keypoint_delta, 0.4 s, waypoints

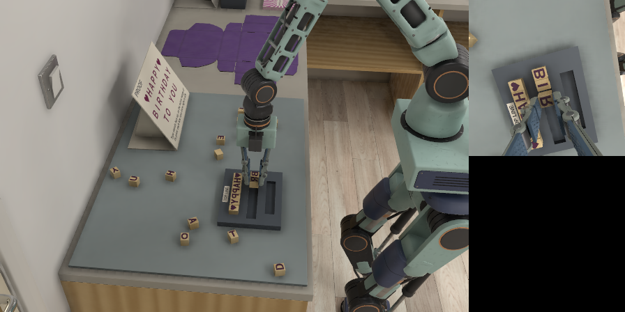R 60 921 981, 0 100 0, 100 0 -9, 23. Base. Camera 1793, 1 65 76, 100 -1 0

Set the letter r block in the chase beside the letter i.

R500517502508500501491500503 B500500500
